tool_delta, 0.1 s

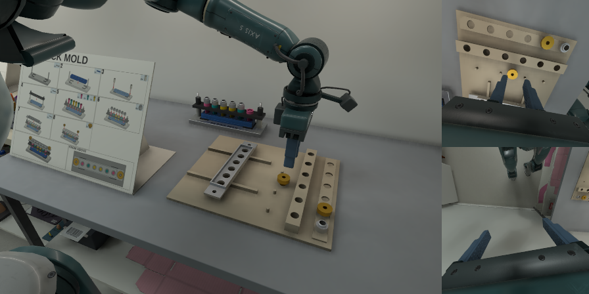R 61 -68 -117, 0 100 0, 8 0 100, 110. L 151 332 479, 0 100 0, -41 0 -91, 34. Base. Camera 425, 0 54 84, 100 0 0

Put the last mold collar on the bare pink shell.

R500500500 L534541507500500500500 B500500500
